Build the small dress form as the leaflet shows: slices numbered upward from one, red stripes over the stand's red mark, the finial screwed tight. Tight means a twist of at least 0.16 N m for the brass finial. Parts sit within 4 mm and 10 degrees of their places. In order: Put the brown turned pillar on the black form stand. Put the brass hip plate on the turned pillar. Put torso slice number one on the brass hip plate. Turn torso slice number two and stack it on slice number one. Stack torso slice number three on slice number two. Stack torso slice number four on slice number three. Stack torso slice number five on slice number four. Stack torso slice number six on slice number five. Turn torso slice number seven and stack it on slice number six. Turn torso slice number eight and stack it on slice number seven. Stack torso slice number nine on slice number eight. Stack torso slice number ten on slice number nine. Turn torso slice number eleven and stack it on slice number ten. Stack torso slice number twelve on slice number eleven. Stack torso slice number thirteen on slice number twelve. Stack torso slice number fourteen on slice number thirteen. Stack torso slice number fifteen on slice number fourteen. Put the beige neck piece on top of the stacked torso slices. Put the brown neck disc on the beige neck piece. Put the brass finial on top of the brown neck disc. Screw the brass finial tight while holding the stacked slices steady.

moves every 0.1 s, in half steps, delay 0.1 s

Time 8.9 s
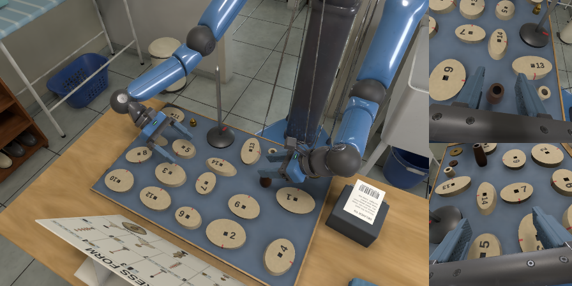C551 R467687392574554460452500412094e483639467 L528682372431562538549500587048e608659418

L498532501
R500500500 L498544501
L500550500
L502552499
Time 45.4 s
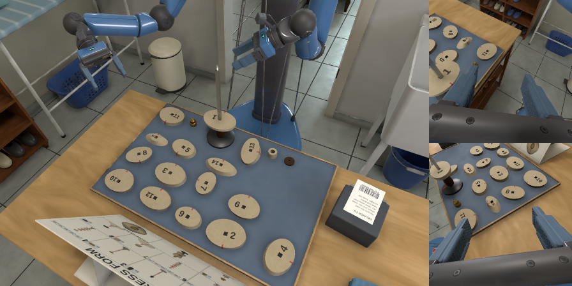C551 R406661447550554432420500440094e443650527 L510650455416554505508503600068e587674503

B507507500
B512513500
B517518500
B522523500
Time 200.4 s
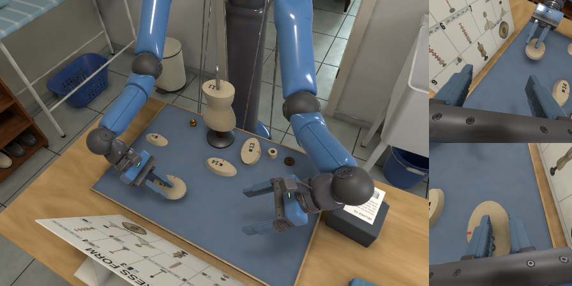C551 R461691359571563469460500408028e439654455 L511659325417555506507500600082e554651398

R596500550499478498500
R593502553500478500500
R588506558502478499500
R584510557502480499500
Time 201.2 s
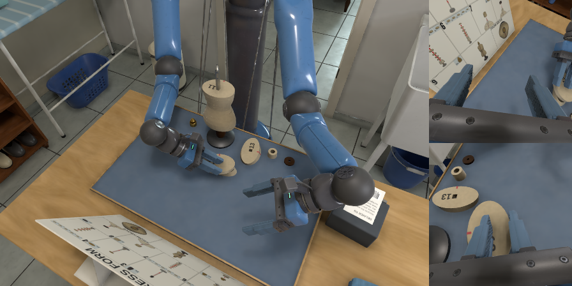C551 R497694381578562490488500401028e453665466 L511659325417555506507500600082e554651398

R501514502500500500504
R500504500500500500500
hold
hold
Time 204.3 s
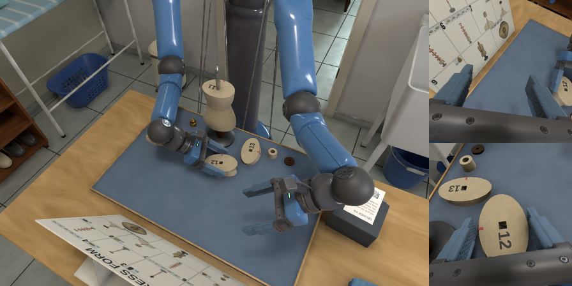C551 R499700388578562491488501401076e454669473 L511659325417555506507500600082e554651398

hold
R499500503500500500492
hold
R500498500
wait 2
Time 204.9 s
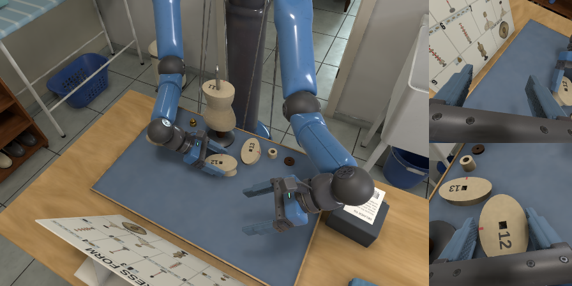C551 R499700388578562491488501401076e454669473 L511659325417555506507500600082e554651398

hold
R500482500
R498462501
R488450497500504500500
R474450490500510500500
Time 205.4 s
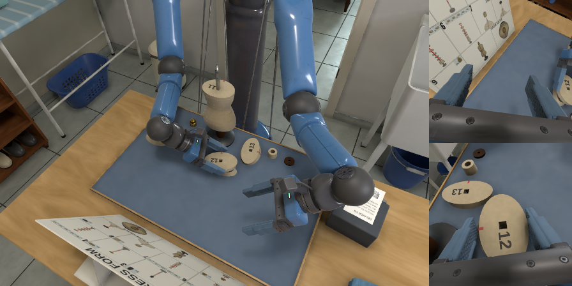C551 R499696388578562491488501401076e454669472 L511659325417555506507500600082e554651398

R451462482500518500500
R434476478500522500500
R441490480500520500500
R459496485500516500500
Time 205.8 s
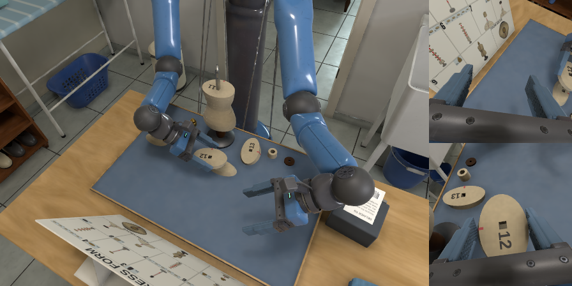C551 R489688384576562482476501403076e451669473 L511659325417555506507500600082e554651398

R480498494
hold
R500500500
hold
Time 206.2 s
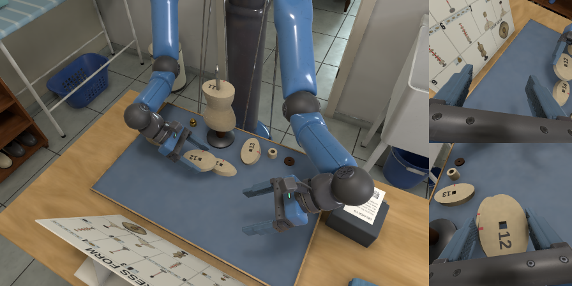C551 R483687382575562477470501405076e449669473 L511659325417555506507500600082e554651398

hold
R501494502 L500494500
R501484502e501486502 L500484500e500484500
R500472500e501472502 L501472502e500472500
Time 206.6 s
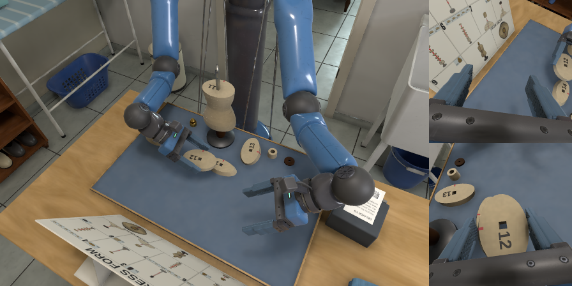C551 R483687382575562477470501405076e449669473 L511659325417555506507500600082e554651398

R500464500e501462502 L501464502e501464502
R501456502e500460500 L501456502e500460500
R501448502e500458500 L500446500e501456497
R500452500e500460500 L500452500e499458498
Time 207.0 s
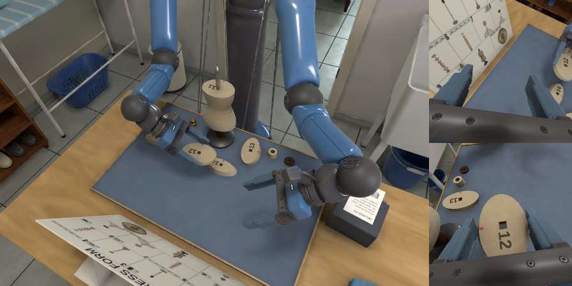C551 R483678382575562477470501405076e449662473 L511650325417555506507500600082e554643398

R500458500e500460500 L500460500e500460500
R500460500e501460502 L500462500e500460500
R500458500e501460502 L500458500e500460500
R500462500e501462502 L499460503e500462500
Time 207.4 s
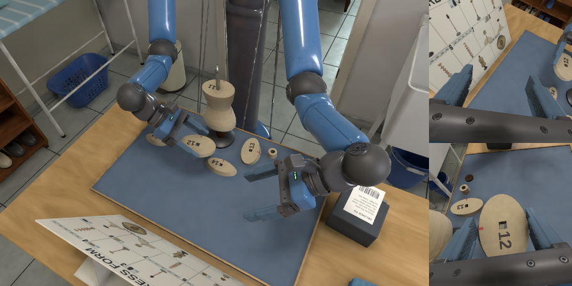C551 R483668382575562477470501405076e449653473 L511640325417555506507500600082e554634398

R498460501e501462502 L499460503e500462500
R498460501e501462502 L500460500e500460500
R500462500e501462502 L500462500e500460500
R500462500e501462502 L500460500e500460500
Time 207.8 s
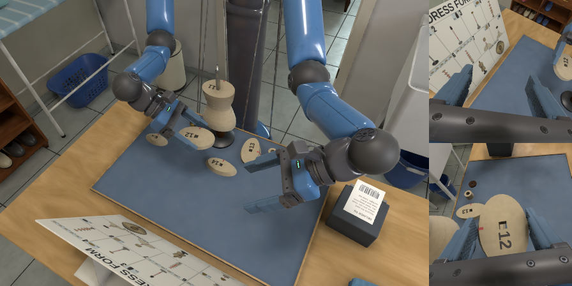C551 R483660382575562477470501405076e449644473 L511631325417555506507500600082e554626398

R501460502e501462502 L500462500e500460500
R501460502e501460502 L500460500e500460500
R500460500e501460502 L501460502e500460500
R500460500e500460500 L501458502e500460500
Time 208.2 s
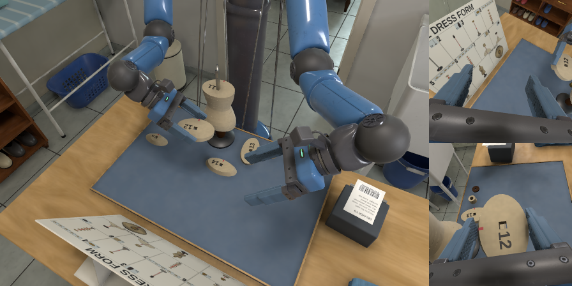C551 R483651382575562477470501405076e449636473 L511623325417555506507500600082e554617398

R500458500e500460500 L501460502e500460500
R500460500e501460502 L500460500e500460500
R500460500e501460502 L500460500e500460500
R500460500e501460502 L500458500e500460500
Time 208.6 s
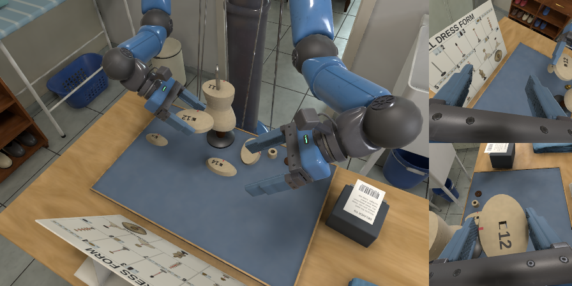C551 R483642382575562477470501405076e449627473 L511614325417555506507500600082e554608398

R501462502e501462502 L500462500e500460500
R501470502e500462504 L500470500e499464503
R500482500e500472504 L499482503e499474503
R500492500 L499492503
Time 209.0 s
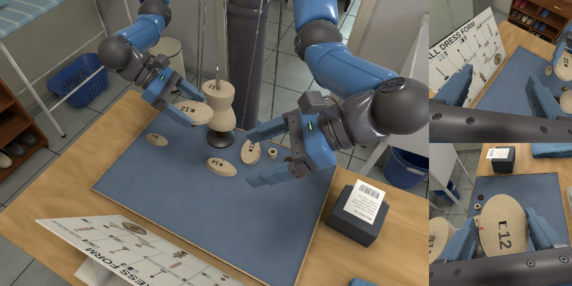C551 R483635382575562477470501405076e449618473 L511607325417555506507500600082e554599398

L500498500
hold
hold
hold
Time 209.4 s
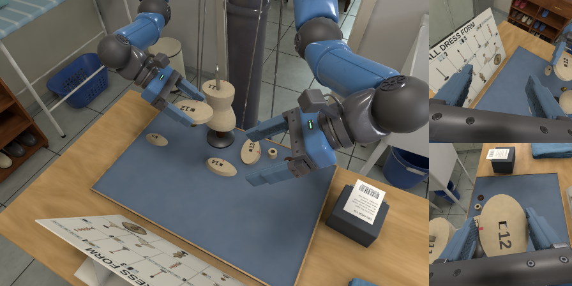C551 R483635382575562477470501405076e449616473 L511607325417555506507500600082e554598398

R511494521502504499500
R523486542504508498500
R535468557503512497500
R546450567499514494500
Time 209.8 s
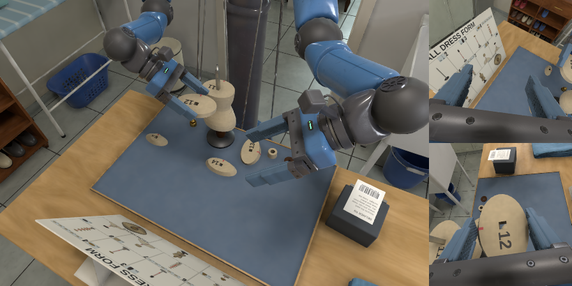C551 R487633388574562474465502406076e450619478 L510607325417555506507500600082e554598398

R548446575496514495500
R542452582495512498500
R533472590498510501500
R520494592499508503500
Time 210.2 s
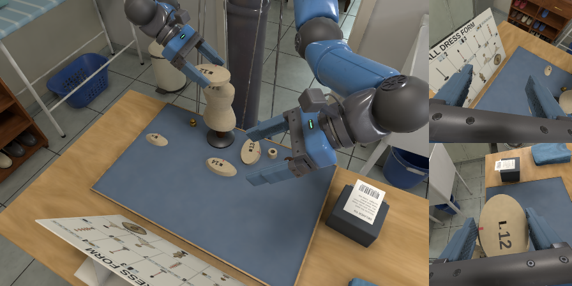C551 R496622405572560465456500410076e454625493 L511606325417555506507500600082e554598398

R509510572502506504500
R502520545503504503500
R500516520
R500506504
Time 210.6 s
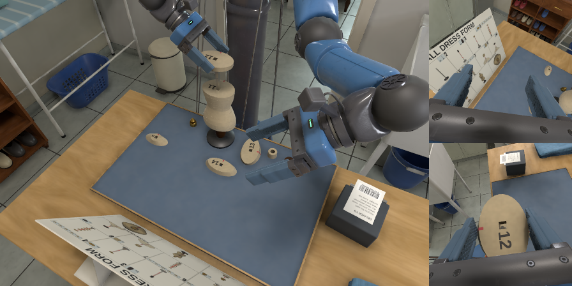C551 R498625419569562462452501412076e455628509 L511606326417555506507500600082e554598398

hold
hold
R506500498498500501500
R507504497
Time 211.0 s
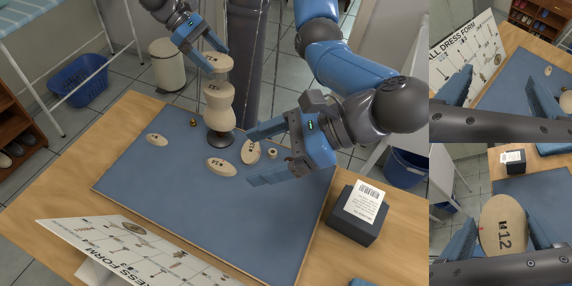C551 R498625418569562463452501412076e455628510 L511607325417555506507500600082e554598398

R506512499
R503522501
R500526500
R500528500
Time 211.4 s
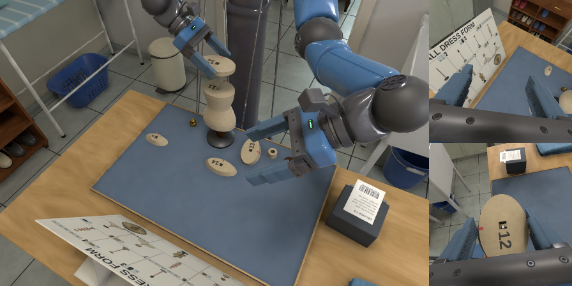C551 R499628418569562462452500412076e455628511 L511606325417555506507500600082e554598398

R501538502
R498548501
R500554500
R500554500
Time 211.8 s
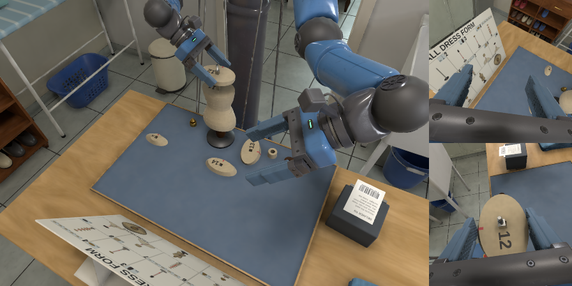C551 R499638418569562462452500412076e454628515 L511606325417555506507500600082e554598398

R500542500
R498526501500500500514
R500512500
R500504500
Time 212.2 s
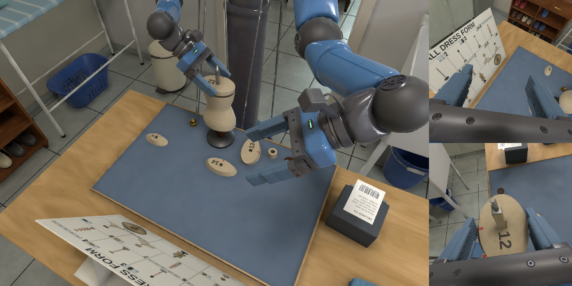C551 R499646418569562462452500412076e454628518 L511606325417555506507500600082e554598398

hold
hold
hold
hold
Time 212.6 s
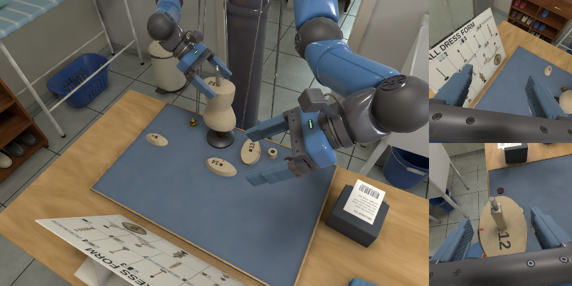C551 R499646418569562462452500412090e454628518 L511606325417555506507500600082e554598398

hold
R484486509
R469472518
R458470523
R449476524
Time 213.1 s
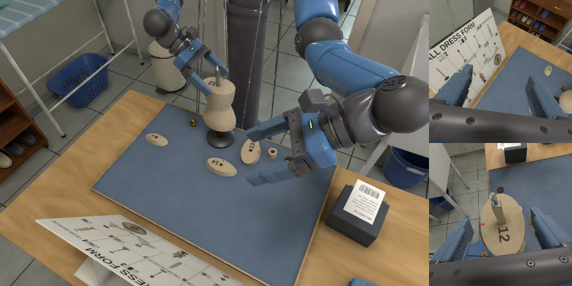C551 R496643420569562462452500412090e454628519 L511606325417555506507500600082e554598398

R433502522
R418528518501500497500
R412546514
R411558510
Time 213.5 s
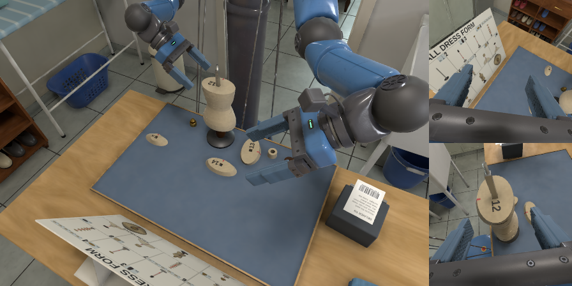C551 R481643425569561462452500412090e455628523 L511606325417555506507500600082e554598398

R411562510501500497500
R411562510
R412560512499502498500
R412558514
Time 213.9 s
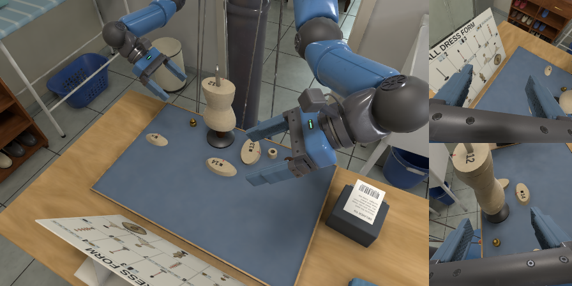C551 R462656427571560462452502412090e456628520 L511606325417555506507500600082e554598398

R411556517497500499500
R409554517497500497500
R409552522497500497500
R414548524
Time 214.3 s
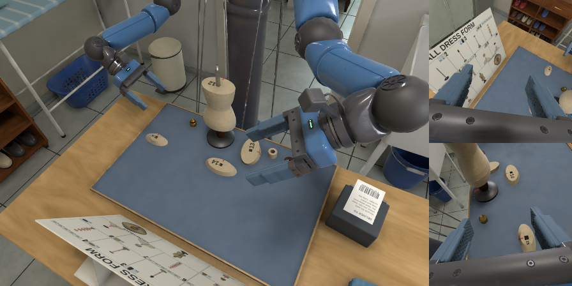C551 R442668431572557460451501413090e452628515 L511606325417555506507500600082e554598398

R433536520499500498500
R454524514499500498500
R475512509
hold
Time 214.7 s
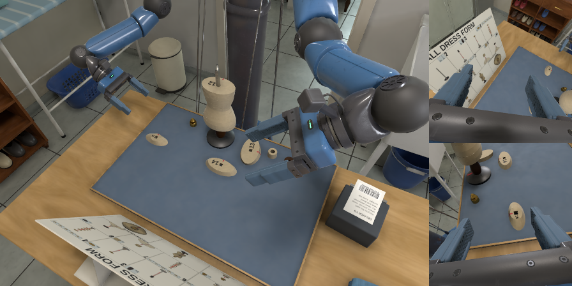C551 R427676435573555460451501413090e444627509 L510606325417555506507500600082e554598398

hold
hold
B500501500
B500506500
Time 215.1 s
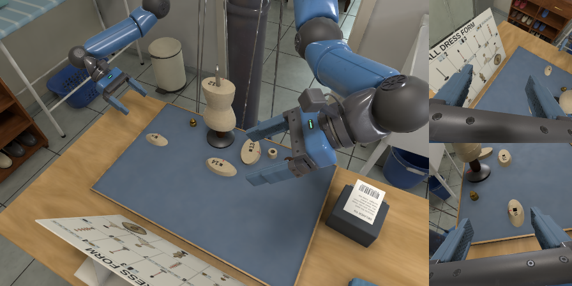C551 R427676435573555460451500413090e444627509 L511606325417555506507500600082e554598398

B500516500
B500528500
B500538500
B500545500
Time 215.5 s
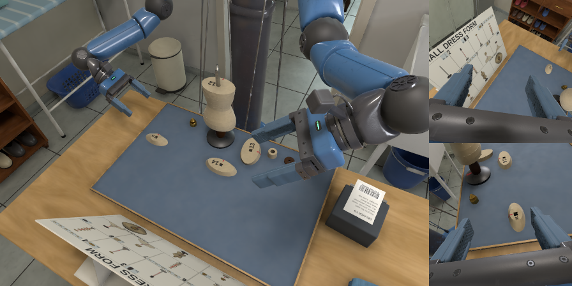C551 R431677433573555459451501413090e450627506 L514606323417555506507500600082e560598395

B499549501
B499551501
R498500501 B500549500
B500544499
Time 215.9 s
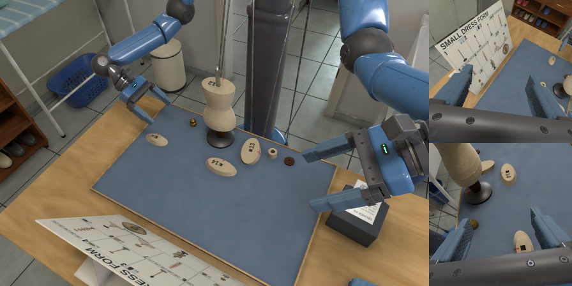C551 R451676422573555460452501413090e468627496 L536607312416555506507500600082e578598385

B500537500
B500528500
B500518500
hold
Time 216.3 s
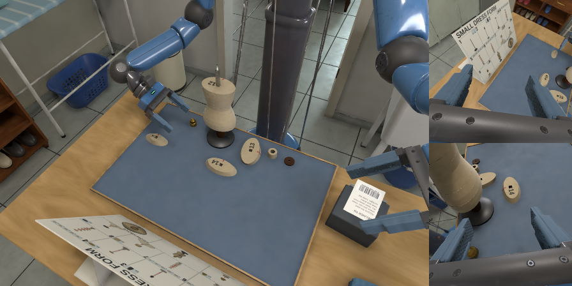C551 R466676414573555460451501413090e483627488 L550607304416555506507500600082e593598377

hold
hold
hold
hold
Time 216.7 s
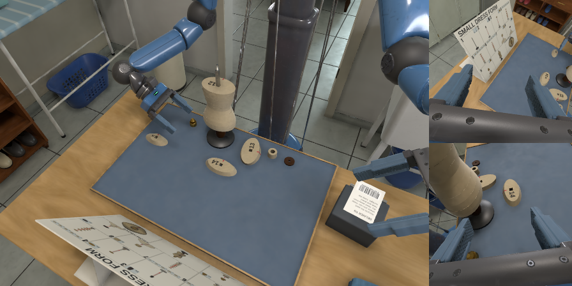C551 R467676413573555460451501413090e484627487 L551606303417555506507500600082e594598376

hold
hold
hold
hold
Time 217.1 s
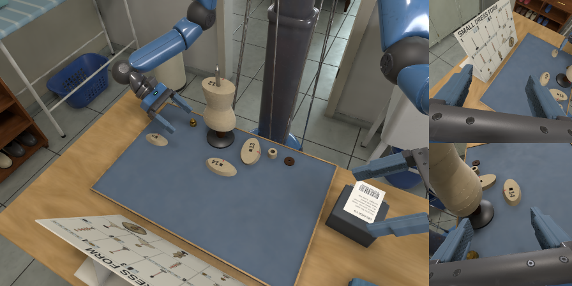C551 R467676413573555460451501413090e484627487 L552607303417555506507500600082e594598376

hold
L483514512497506497472
L470532522496512495500
L454552535492520492500
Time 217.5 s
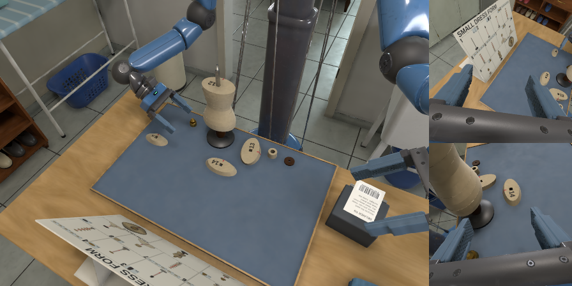C551 R467676413573555460451501413090e484627487 L550607304417556507509501600082e594599376

L444566546490526491500
L437570556490530491500
L437570560489532490500
L441570565489532490500
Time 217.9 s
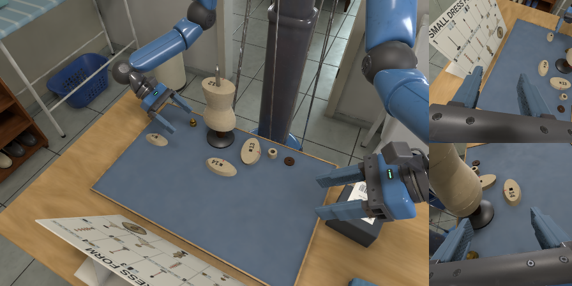C551 R467676413573555460451501413090e484627487 L538621314423561518527507596054e587604381

L447568569490532491500
L452568571491534493500
L457570573491536493500
L461568576491536493500
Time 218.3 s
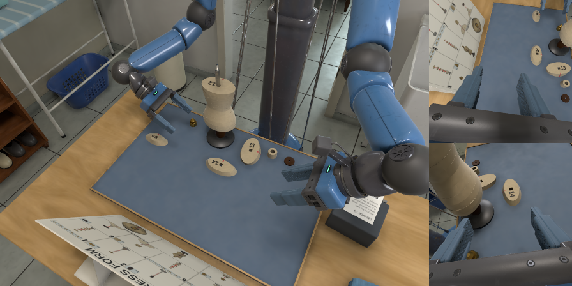C551 R467676413573555460451501413090e484627487 L526636329433568531551512585054e579609388

L462566579489538494500
L468566583489538494500
L475566587491540493500
L479564588493540494500
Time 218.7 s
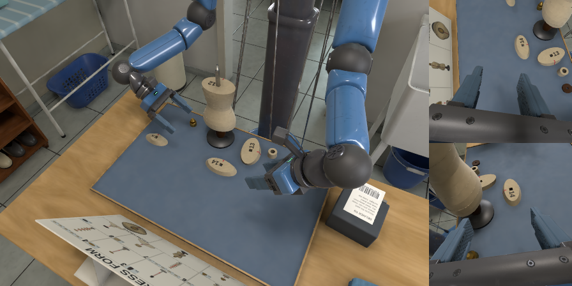C551 R467676413573555460451501413090e484627487 L518652346447574542573515566054e574614397

L483562588494542496500
L491562591492544497500
L498562590494544496500
L503560592494544496500
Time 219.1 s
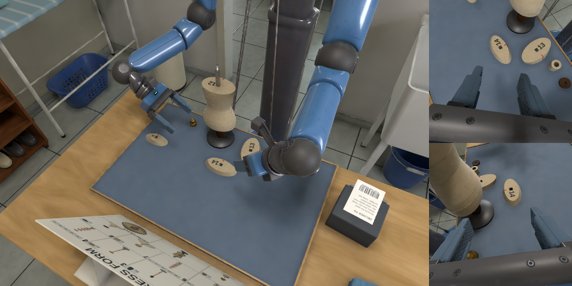C551 R467676413573555460451501413090e484627487 L514666366465578552591515538054e571618407

L509558592495544498500
L515556590497546497500
L519556585498546496500
L527556582499546498500
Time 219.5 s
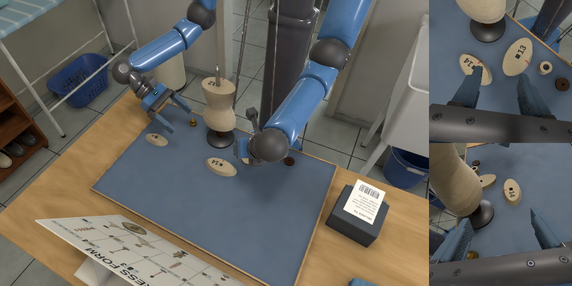C551 R467676413573555460451501413090e484627487 L516679386486581557599513505054e570622417

L530554574499542498500
L524546555499532498500
L517536534500520500500
L509520516500510500500
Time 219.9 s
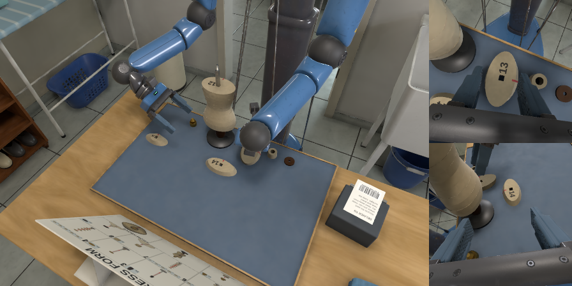C551 R467676413573555460451501413090e484627487 L522691401506582558596512474054e571624424

hold
hold
hold
hold
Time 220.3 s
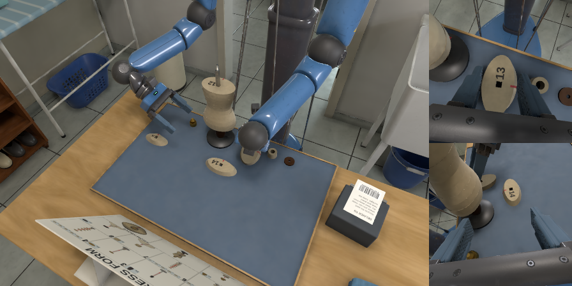C551 R467676413573555460451501413090e484627487 L523693403508582557595512470054e571625425

hold
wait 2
L488506503502500506479
L477512508505500511500
L474518509505500511500
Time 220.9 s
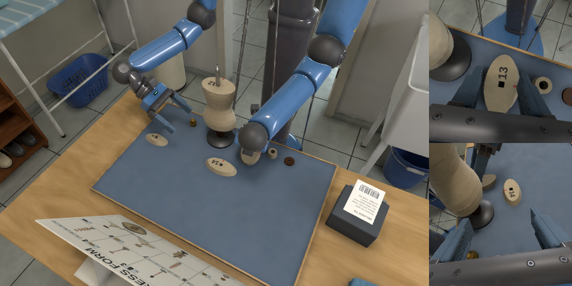C551 R467676413573555460451501413090e484627487 L521694404506581558594515470054e571624425

L479520507502500510500
L488518503
L498514501
L504510498498500494500
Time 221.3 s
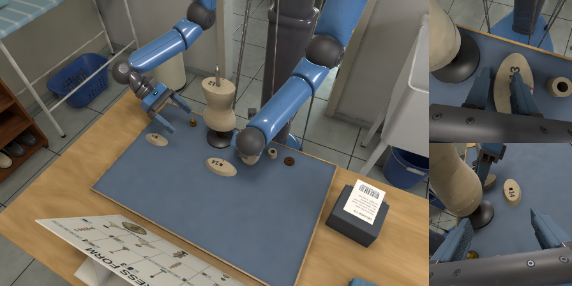C551 R467676413573555460451501413090e484627487 L517698405502580560593520470033e569624423

L506506499495500485500
L504510500492500475500
L502512499489500470500
L499506498493500479500
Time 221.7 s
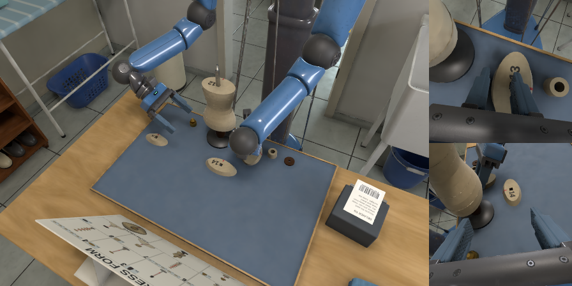C551 R467676413573555460451501413090e484627487 L518701405513582556595506470033e566623422

hold
L500502500
L500500500500500500489
hold
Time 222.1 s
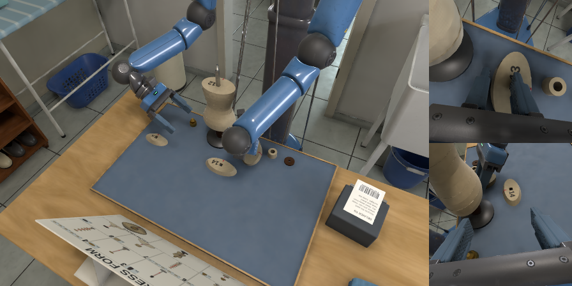C551 R467676413573555460451501413090e484627487 L518701405518582554595499470033e563621421

hold
hold
L500500500
hold
